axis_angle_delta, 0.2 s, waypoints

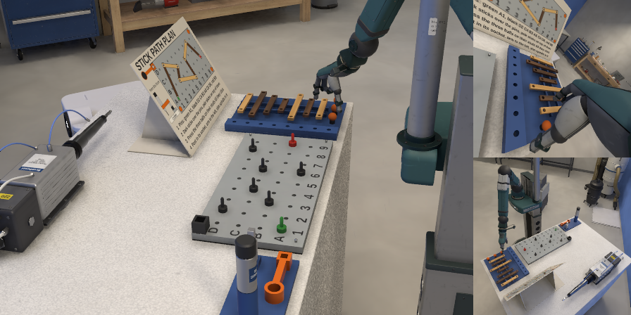R 429 421 992, 1 2 -100, 69 73 2, 62, tips 15 -5 124, 15 100 125, 6 44 74. Base. Camera -1280 212 1774, 84 24 -49, 25 -97 -4

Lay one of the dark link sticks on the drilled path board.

position: 0.9 1.5 0.0; rotation: -0.24 -0.56 0.79 5.5; gripper: 4.6; thumb: 0.0 1.2 0.0; index: 0.0 -1.2 0.0; middle: 0.0 0.0 0.0
base: 0.0 0.0 0.0
